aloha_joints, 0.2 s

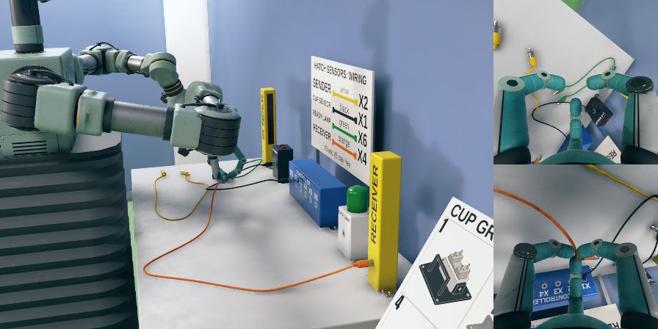R joints 78 12 -84 106 98 -106 68, 473 51 82, 24 16 -96, 50 82 26, 7, tips 0 -11 133, 10 5 133, -10 5 133. L joints 98 78 -100 131 -146 99 83, 435 410 140, 39 19 -90, 45 81 37, 34, tips 0 25 133, 21 -12 133, -21 -12 133. Torso joints 396. Base. Camera 234 -1381 530, 19 94 -27, 98 -21 -3
[1.712, 1.354, -1.751, 2.282, -2.554, 1.732, 1.453, 0.24, 0.000, 0.025, 0.133, 0.021, -0.012, 0.133, -0.021, -0.012, 0.133, 1.358, 0.214, -1.474, 1.855, 1.717, -1.851, 1.193, 0.05, 0.000, -0.011, 0.133, 0.010, 0.005, 0.133, -0.010, 0.005, 0.133, 0.396, 0.000, 0.000, 0.000]

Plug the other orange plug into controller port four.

[1.710, 1.355, -1.752, 2.280, -2.554, 1.729, 1.452, 0.24, 0.000, 0.024, 0.133, 0.021, -0.012, 0.133, -0.021, -0.012, 0.132, 1.343, 0.310, -1.449, 1.860, 1.662, -1.809, 1.457, 0.00, 0.000, -0.011, 0.133, 0.006, 0.005, 0.130, -0.006, 0.005, 0.131, 0.396, 0.000, 0.000, 0.000]
